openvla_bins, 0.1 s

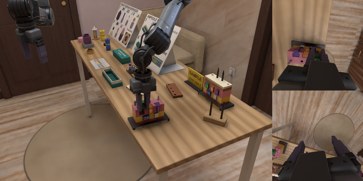R -420 -137 994, 5 86 51, -84 -24 48, 94. L 28 67 964, 2 93 37, -95 14 -28, 22. Base. Camera 1481, -5 -86 -51

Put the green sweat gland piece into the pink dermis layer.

128 128 128 128 128 128 255 128 130 129 132 128 127 30 128 128 128
